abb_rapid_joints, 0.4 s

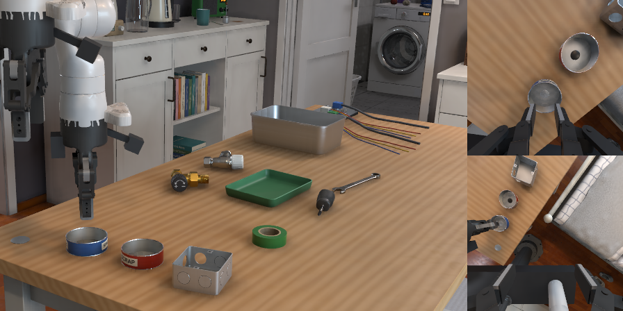R joints -35 15 -57 92 13 80 156, 421 -266 271, 0 0 -100, 0 -100 0, 85. L joints 29 47 -31 73 24 66 109, 465 -67 86, 0 0 -100, 17 -99 0, 30. Camera 620 -1173 501, 8 96 -29, 100 -7 4
T_ROB_R: MoveAbsJ [-35.0,14.8,-57.1,92.2,12.5,79.9,156.5], vmax, fine, tool0;
T_ROB_R: g_MoveTo 85.3;
T_ROB_L: MoveAbsJ [28.6,46.6,-31.2,73.2,24.4,66.4,108.9], vmax, fine, tool0;
T_ROB_L: g_MoveTo 29.9;

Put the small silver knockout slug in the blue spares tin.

T_ROB_L: MoveAbsJ [28.5,43.6,-32.5,67.6,22.6,74.7,110.7], vmax, fine, tool0;
